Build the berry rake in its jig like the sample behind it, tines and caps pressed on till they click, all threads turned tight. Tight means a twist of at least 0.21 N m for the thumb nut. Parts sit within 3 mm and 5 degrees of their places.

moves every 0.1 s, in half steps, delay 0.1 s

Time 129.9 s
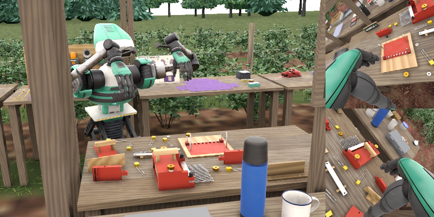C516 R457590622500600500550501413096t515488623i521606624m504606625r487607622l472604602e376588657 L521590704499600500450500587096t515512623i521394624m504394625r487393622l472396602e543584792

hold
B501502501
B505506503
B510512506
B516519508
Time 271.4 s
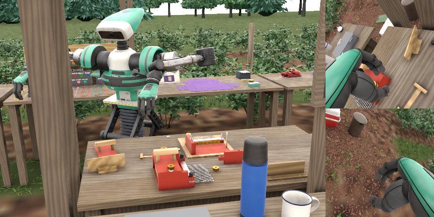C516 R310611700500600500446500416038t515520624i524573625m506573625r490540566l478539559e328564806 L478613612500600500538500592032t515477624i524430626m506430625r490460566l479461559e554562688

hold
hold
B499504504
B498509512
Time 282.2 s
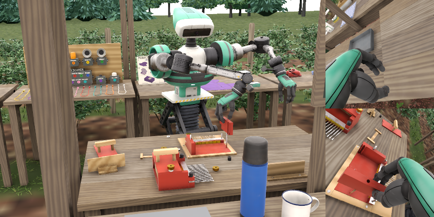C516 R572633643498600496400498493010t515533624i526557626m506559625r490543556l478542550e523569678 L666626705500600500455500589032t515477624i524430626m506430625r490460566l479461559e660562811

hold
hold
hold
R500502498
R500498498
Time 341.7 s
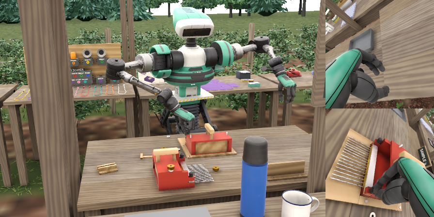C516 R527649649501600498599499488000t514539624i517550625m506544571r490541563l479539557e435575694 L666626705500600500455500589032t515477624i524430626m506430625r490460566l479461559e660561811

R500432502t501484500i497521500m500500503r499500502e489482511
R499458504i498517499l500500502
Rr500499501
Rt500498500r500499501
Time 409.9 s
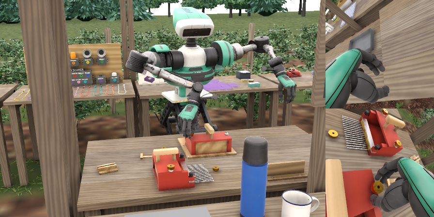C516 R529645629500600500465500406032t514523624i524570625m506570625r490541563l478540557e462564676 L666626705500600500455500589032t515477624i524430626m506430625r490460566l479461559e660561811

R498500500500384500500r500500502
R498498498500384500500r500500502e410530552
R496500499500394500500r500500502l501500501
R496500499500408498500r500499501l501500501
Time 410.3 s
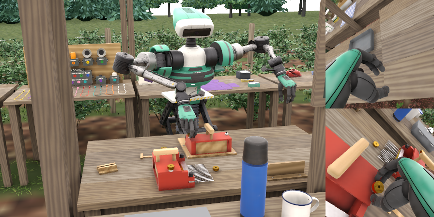C516 R529645630499600500548501412032t515523624i524570625m506570625r490541565l478539559e446568685 L666626705500600500455500589032t515477624i524430626m506430625r490460566l479461559e660561811

R498498496502418498500r500499501
R498500496502424498500
R499498496502428500500
R500500498500428500500e507520493
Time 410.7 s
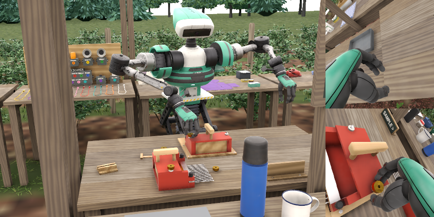C516 R528645630499600500582501443032t515523624i524570625m506570625r490540566l479539559e443569688 L666626705500600500455500589032t515477624i524430626m506430625r490460566l479461559e660561811

R500498498500430498500e509534491
R498500500500434498500
R500500500500450498500
hold
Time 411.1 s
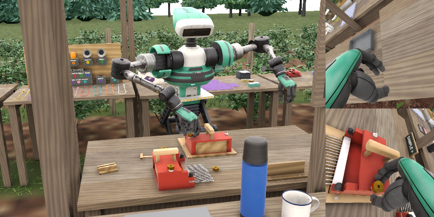C516 R528644629500600500598500483032t515523624i524570625m506570625r490540566l479539559e445574685 L666626705500600500455500589032t515477624i524430626m506430625r490460566l479461559e660561811

hold
hold
Rt500502500i500497500m500498500
Rt500508500i500492500m500492500
Rt500503500i500499500m500499500
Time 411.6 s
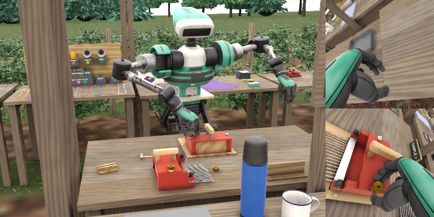C516 R529644629500600500599500485030t515524624i524569625m506569625r490540566l479539559e446575685 L666626705500600500455500589032t515477624i524430626m506430625r490460566l479461559e660561811

Rt501514496i499494498m500494498r500500498l500500499
Rt500504499i500497499m500498499r500500499l500499500
Rt502517495i499490498m499491498r500500498l500500499
Rt503529489i498484496m499486495r500500497l501500497
Rt504534485i498483494m499484493
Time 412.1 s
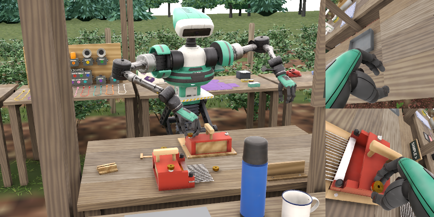C516 R528644629500600500599500485020t515529624i524564625m506564624r490540564l478539558e446575685 L666626705500600500455500589032t515477624i524430626m506430625r490460566l479461559e660561811

Ri498483494r500500497
Rt504534485m500485493r500500497l501501498
Rt502530488i497485495m500486495l500501498
R500498500500510500500t502533486i497483494m500484494r500500497l500500498
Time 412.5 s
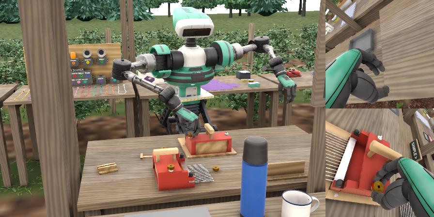C516 R528644629500600500599500485018t516530624i525563625m506564624r490540561l479540555e446575685 L666626705500600500455500589032t515477624i524430626m506430625r490460566l479461559e660561811

R500500500500528500500t502533485m499484493r500501497l500500498
R500500500500544500500t502531487i497485494m499486493l500501498
R500500500500556500500t502524491i497489496m499489495r500501498l500501498
R500500498500560500500m499488495r500501498
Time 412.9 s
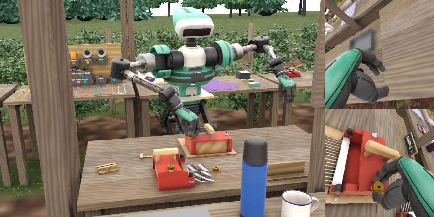C516 R529644630500600500594500465018t513530623i524562625m507564625r490541558l479541552e443573687 L666626705500600500455500589032t515477624i524430626m506430625r490460566l479461559e660561811

R500500498500562500500t505524492l500501499
R498500498500564500500r499501499
R498500498500564500500r499502499
R498500498500564500500
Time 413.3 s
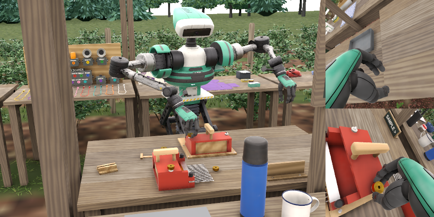C516 R529644630500600500571500430019t513530624i524562625m506565625r490542556l478542551e442572688 L666626705500600500455500589032t515477624i524430626m506430625r490460566l479461559e660561811

R500500498500564500500t506526490m499487494e516492486
R500500498500564500500t507529488i498487495m499485493
R498500498500564500500t507527489i498488496m499485494
R498500498500564500500t507529488i498487495
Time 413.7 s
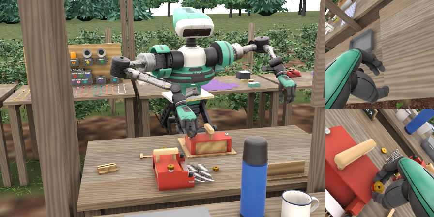C516 R529644630500600500530500405018t513530624i524562625m506565625r490543556l478542551e446572685 L666626705500600500455500589032t515477624i524430626m506430625r490460566l479461559e660561811

R498500498500562500500t507532487i497485495m499483493
R498498498500554500500t507533485i497485494m499482492
R496500499500540500500
R498500500500488500500t509533485
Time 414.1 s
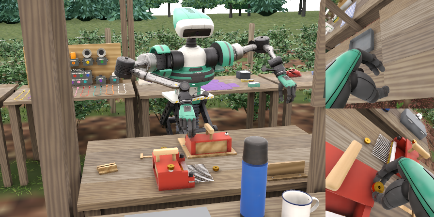C516 R529644630500600499498499400017t513531624i524561625m505565625r490543556l478542551e452572681 L666626705500600500455500589032t515477624i524430626m506430625r490460566l479461559e660561811

hold
hold
hold
hold
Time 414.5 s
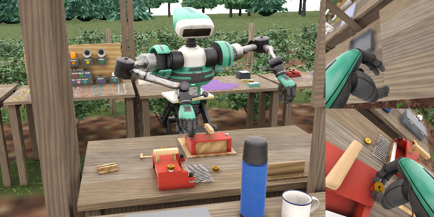C516 R529645630500600499506499400017t516531624i524561625m505564625r490543556l478542551e450572682 L666626705500600500455500589032t515477624i524430626m506430625r490460566l479461559e660561811

R498498500502514500500
R498498500502528500500
R498500500500538500500e530496482
R498500500500538500500
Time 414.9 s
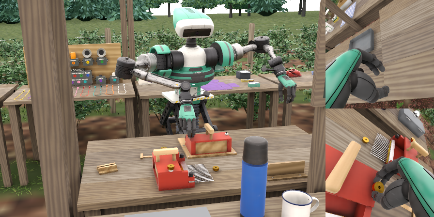C516 R529644630500600499495500400017t515531624i524561624m505565625r490543556l478542551e453572680 L666626705500600500455500589032t515477624i524430626m506430625r490460566l479461559e660561811

R498500500500526500500
hold
hold
R496500501502514500500i497486495m500481491
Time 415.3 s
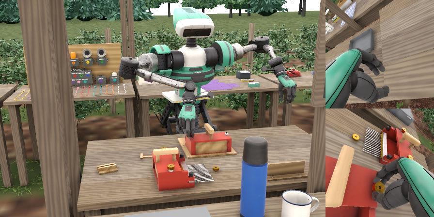C516 R530644629500600499481499402017t514531624i524561624m505565625r490543556l478542551e455572679 L666626705500600500455500589032t515477624i524430626m506430625r490460566l479461559e660561811

R496500501502524500500
R496500502502520500500
hold
hold
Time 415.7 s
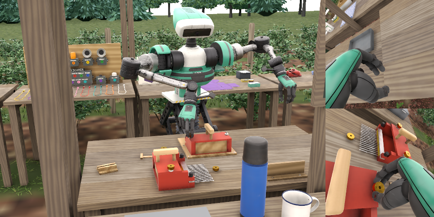C516 R530644629500600499471499404017t513531624i523561625m506565625r490543556l478542551e458572678 L666626705500600500455500589032t515477624i524430626m506430625r490460566l479461559e660561811

hold
R496500502502512500500
R496500502502520500500
R496500502502518500500
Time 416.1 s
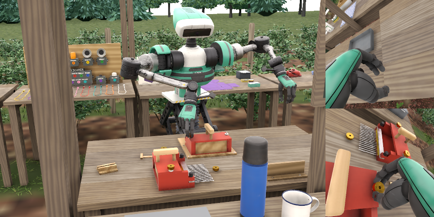C516 R530644629501600499465499406017t513531624i523561625m506565625r490543556l478542551e459573677 L666626705500600500455500589032t515477624i524430626m506430625r490460566l479461559e660561811

hold
hold
R496500502t508525490i498490496m500485493
R496498501502500500500t503509498i499496499m500494498
Rt500499500i500501500m499500500
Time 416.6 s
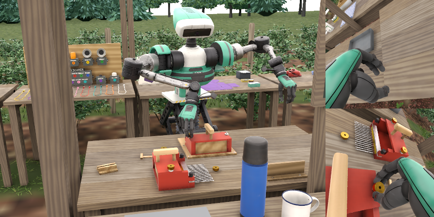C516 R530644629500600499462499408018t513531624i523561625m507566625r490543556l478542551e460573676 L666626705500600500455500589032t515477624i524430626m506430625r490460566l479461559e660561811

Rt500499500i500501500m499501500
Rt500499500i500502500m499502500
Rt500499500i500502500m500503500
R500500502500500500500t501495500i500506500m500505500r500499501l500499501
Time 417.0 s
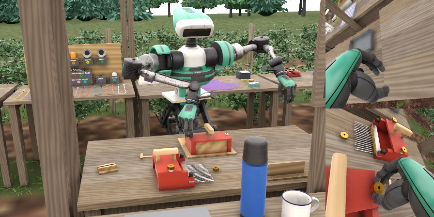C516 R529644629501600500462500408023t512528624i524563625m505568625r490543556l478542551e460573677 L666626705500600500455500589032t515477624i524430626m506430625r490460566l479461559e660561811

Rt502494500i500507500r500499502l500500503
Rt502496500i500507500m501501500r500498506l500499503
Rt502499500i500503500r500499504l501498506
Rr500499507
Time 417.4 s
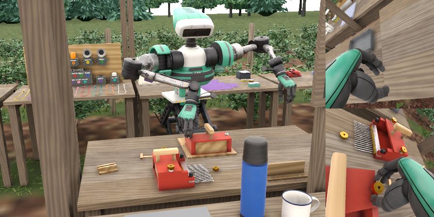C516 R529644629501600499462500408034t514522624i524571625m506571625r490541560l478541554e460573677 L666626705500600500455500589032t515477624i524430626m506430625r490460566l479461559e660561811

R502484498t501496500i500504500m500504500l500500503
R503458494500498500500r500499504l500500502e496478502
R514452468500484500500m500504500r500500502
R535476427500464500500
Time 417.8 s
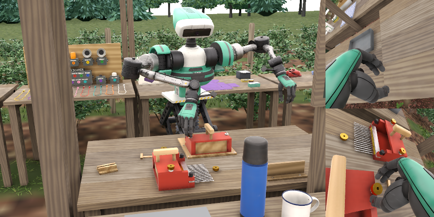C516 R530639628501600499463500407040t515520624i524574625m506574625r490540565l478540558e460570677 L666626705500600500455500589032t515477624i524430626m506430625r490460566l479461559e660561811

R549510393502448502500l501500501
R555534378500442500500e552516479
R557544378500442500500e566524477
R557548380498442498500e578532478
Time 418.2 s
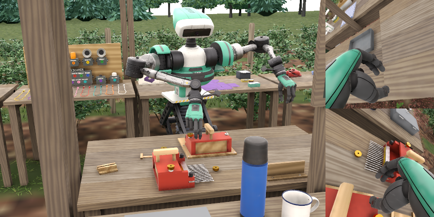C516 R539642608500600501496501400042t515519624i524575625m506575625r490541566l479539559e470573673 L666626705500600500455500589032t515477624i524430626m506430625r490460566l479461559e660561811

R553548392498446498500
R541552410498456498500
R536554423498462498500
R527560442498472498500
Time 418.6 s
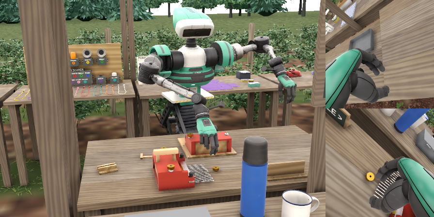C516 R549653586500600502533502406042t515519624i524575625m506575625r490541566l479539559e488582670 L666626705500600500455500589032t515477624i524430626m506430625r490460566l479461559e660561811

R519564461498482498500
R508552481498490498500
R503528494
R498508498498500500500
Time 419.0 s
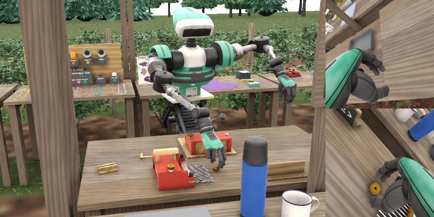C516 R552662581500600501542501409042t515519624i524575625m506575625r490541566l479539559e500591672 L666626705500600500455500589032t515477624i524430626m506430625r490460566l479461559e660561811

hold
R500500500
R500502500t500503500i500497500m500496500
R500506500t500508500i500492500m500491500
